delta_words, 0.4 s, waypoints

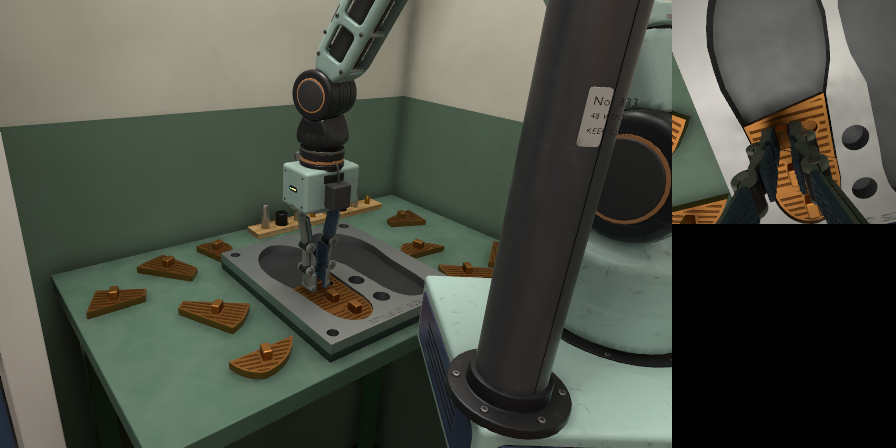R -10 385 693, 0 100 0, 78 0 62, 12. Base. Camera 1284, 2 39 92, 100 -5 0

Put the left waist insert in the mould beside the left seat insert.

R down 1 tipaway 0 open 15
